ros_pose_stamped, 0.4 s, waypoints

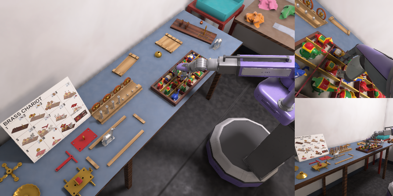R 526 464 79, 2 2 -100, 96 27 3, 28, tips 15 25 122, 24 68 123, 6 68 123, -8 31 77, -18 32 69. Base. Camera -262 1300 1405, 46 -34 -82, -53 -84 5
pose: {position: {x: 0.5264, y: 0.4642, z: 0.0786}, orientation: {x: 0.603, y: 0.797, z: 0.016, w: 0.003}}
gripper: {position: 0.0281}
thumb: {thumb_x: 0.0153, thumb_y: 0.0250, thumb_z: 0.1221}
index: {index_x: 0.0240, index_y: 0.0683, index_z: 0.1231}
middle: {middle_x: 0.0064, middle_y: 0.0679, middle_z: 0.1231}
ring: {ring_x: -0.0083, ring_y: 0.0309, ring_z: 0.0773}
little: {little_x: -0.0183, little_y: 0.0322, little_z: 0.0694}
base: {forward: 0.0000, left: 0.0000, turn_left: 0.000}

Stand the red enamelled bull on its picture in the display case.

pose: {position: {x: 0.5268, y: 0.4648, z: 0.1042}, orientation: {x: 0.603, y: 0.798, z: 0.016, w: 0.003}}
gripper: {position: 0.0266}
thumb: {thumb_x: 0.0152, thumb_y: 0.0261, thumb_z: 0.1221}
index: {index_x: 0.0241, index_y: 0.0682, index_z: 0.1231}
middle: {middle_x: 0.0063, middle_y: 0.0676, middle_z: 0.1231}
ring: {ring_x: -0.0083, ring_y: 0.0310, ring_z: 0.0776}
little: {little_x: -0.0180, little_y: 0.0325, little_z: 0.0697}
base: {forward: 0.0001, left: 0.0000, turn_left: 0.000}
